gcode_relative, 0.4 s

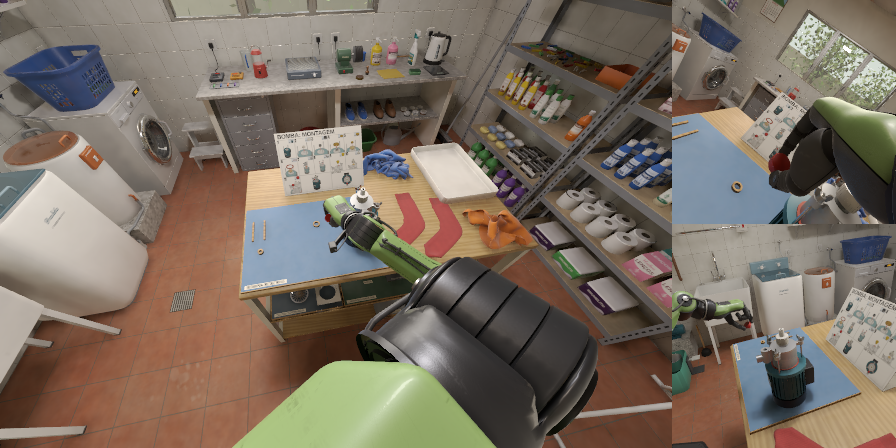R 494 -323 280, 44 -9 -89, 87 -18 45, 10, tips 15 29 125, 16 64 126, 6 45 63, -10 43 55. Base. Head -38 52. Camera 108 -48 849, 49 -38 -79, -62 -79 0

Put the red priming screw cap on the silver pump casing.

G91 G1 X-17.1 Y-39.1 Z2.7 A1.7 B6.5 C-11.9 S0.0
